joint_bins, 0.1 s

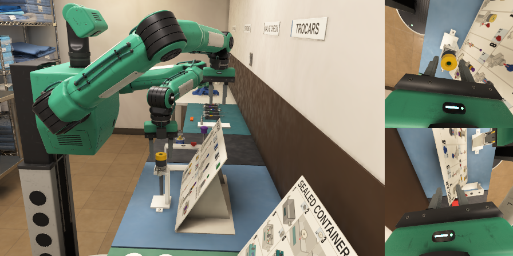R joints 126 17 -108 91 -56 85 -24, 556 -18 371, 0 0 -100, -100 -1 0, 36. L joints 98 0 -93 111 97 -84 30, 361 -121 193, 0 0 -100, 98 17 0, 52. Torso joints 680. Base. Camera 487 -1124 623, -2 95 -31, 100 3 2

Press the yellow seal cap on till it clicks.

128 128 128 128 128 128 128 82 129 128 129 128 129 127 128 121 128 128 128 128
